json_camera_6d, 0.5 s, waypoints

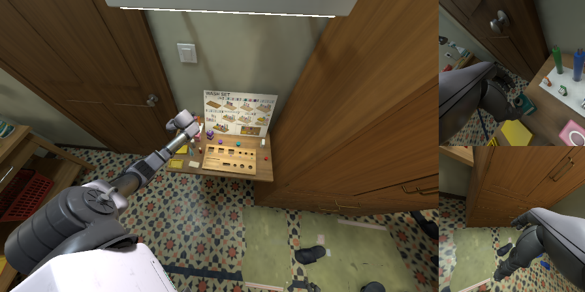R 310 581 556, 0 50 87, 71 -61 35, 96, tips 15 -12 123, 26 105 124, 5 106 125, -16 106 122, -40 102 103. L -257 -91 918, 0 50 86, 87 42 -25, 47, tips 15 -16 124, 23 -78 125, 5 -78 125, -11 -40 66, -27 -37 60. Base. Head 45 60. Camera 856, 0 -50 -87
{"right": {"position": [0.310, 0.581, 0.556], "rotation": [-0.703, -0.615, 0.355, 0.711, -0.609, 0.352], "gripper": 0.096, "thumb": [0.015, -0.012, 0.123], "index": [0.026, 0.105, 0.124], "middle": [0.005, 0.106, 0.125], "ring": [-0.016, 0.106, 0.122], "little": [-0.040, 0.102, 0.103]}, "left": {"position": [-0.257, -0.091, 0.918], "rotation": [0.485, -0.755, 0.440, 0.874, 0.419, -0.245], "gripper": 0.047, "thumb": [0.015, -0.016, 0.124], "index": [0.023, -0.078, 0.125], "middle": [0.005, -0.078, 0.125], "ring": [-0.011, -0.040, 0.066], "little": [-0.027, -0.037, 0.060]}, "base": [0.000, 0.000, 0.000], "head": [0.790, 1.045]}

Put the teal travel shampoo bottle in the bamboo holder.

{"right": {"position": [0.310, 0.581, 0.556], "rotation": [-0.704, -0.615, 0.355, 0.711, -0.609, 0.353], "gripper": 0.096, "thumb": [0.015, -0.012, 0.123], "index": [0.026, 0.105, 0.124], "middle": [0.005, 0.106, 0.125], "ring": [-0.016, 0.106, 0.122], "little": [-0.040, 0.102, 0.103]}, "left": {"position": [-0.260, -0.072, 0.949], "rotation": [0.407, -0.789, 0.460, 0.913, 0.352, -0.204], "gripper": 0.046, "thumb": [0.015, -0.016, 0.124], "index": [0.023, -0.078, 0.126], "middle": [0.005, -0.077, 0.125], "ring": [-0.011, -0.040, 0.066], "little": [-0.027, -0.037, 0.059]}, "base": [0.000, 0.000, 0.000], "head": [0.790, 1.045]}
